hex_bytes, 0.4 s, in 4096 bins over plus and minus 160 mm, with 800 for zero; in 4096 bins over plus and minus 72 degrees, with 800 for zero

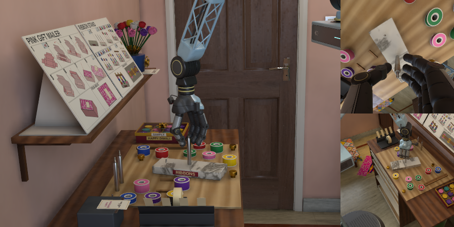R 43 538 1684, 0 100 0, 79 0 61, 28, tips 0 -27 176, 30 23 178, 0 24 178, -30 24 178. Camera 680, -1 25 97, 100 4 0

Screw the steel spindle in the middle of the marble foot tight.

7F58058007FD80539AD12800800800800800800800800800800800800
